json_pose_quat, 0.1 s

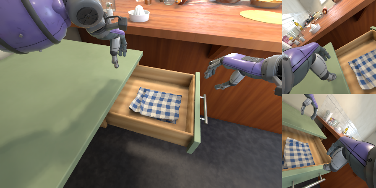R 570 -208 867, 29 24 -93, 72 58 37, 34, tips 15 23 125, 21 71 126, 4 71 126, -13 72 122. L 613 127 907, 6 -1 -100, -99 11 -6, 58, tips 15 -10 124, 21 -83 125, 4 -83 125, -13 -84 122. Base. Head 6 46. Camera 207 8 1149, 69 7 -72, 10 -100 0
{"right": {"position": [0.570, -0.208, 0.867], "rotation": [0.080, 0.422, 0.886, 0.173], "gripper": 0.034, "thumb": [0.015, 0.023, 0.125], "index": [0.021, 0.071, 0.126], "middle": [0.004, 0.071, 0.126], "ring": [-0.013, 0.072, 0.122]}, "left": {"position": [0.613, 0.127, 0.907], "rotation": [0.017, -0.666, 0.745, -0.023], "gripper": 0.058, "thumb": [0.015, -0.010, 0.124], "index": [0.021, -0.083, 0.125], "middle": [0.004, -0.083, 0.125], "ring": [-0.013, -0.084, 0.122]}, "base": [0.000, 0.000, 0.000], "head": [0.100, 0.800]}

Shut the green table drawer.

{"right": {"position": [0.562, -0.226, 0.859], "rotation": [0.084, 0.367, 0.903, 0.205], "gripper": 0.033, "thumb": [0.015, 0.023, 0.124], "ring": [-0.013, 0.071, 0.122]}, "left": {"position": [0.605, 0.147, 0.916], "rotation": [0.017, -0.675, 0.737, -0.022], "gripper": 0.063, "thumb": [0.015, -0.009, 0.124], "index": [0.021, -0.085, 0.125], "middle": [0.004, -0.085, 0.125], "ring": [-0.013, -0.086, 0.122]}, "head": [0.097, 0.800]}
